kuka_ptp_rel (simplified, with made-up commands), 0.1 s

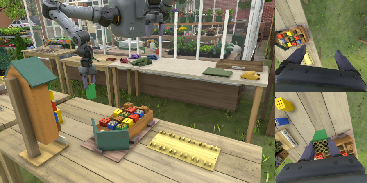R joints 32 105 -65 128 -57 -9 103, 235 -483 259, 0 -1 -100, -19 98 -1, 43. L joints 143 4 -109 117 -50 40 -152, 318 -40 527, 0 0 -100, 0 100 0, 94. Torso joints 735. Base. Camera 1340 -817 657, -79 48 -38, 54 84 -5

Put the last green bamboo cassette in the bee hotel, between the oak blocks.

R: PTP_REL {A1 0.66, A2 -4.65, A3 2.79, A4 0.20, A5 -5.00, A6 -1.57, A7 2.83}
R: GRIP(33.2)
